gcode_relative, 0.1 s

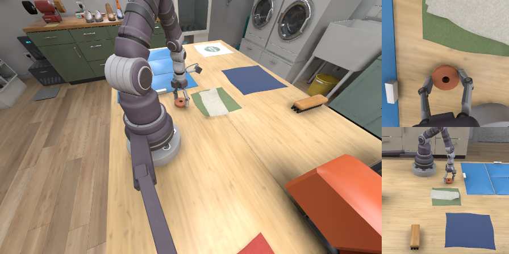R 146 170 23, 0 0 -100, 47 -88 0, 54. Camera 27 -268 382, 22 60 -77, 94 -35 0

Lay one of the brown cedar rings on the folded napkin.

G91 G1 X0.0 Y0.1 Z5.0 A0.0 B0.0 C0.0 S45.3
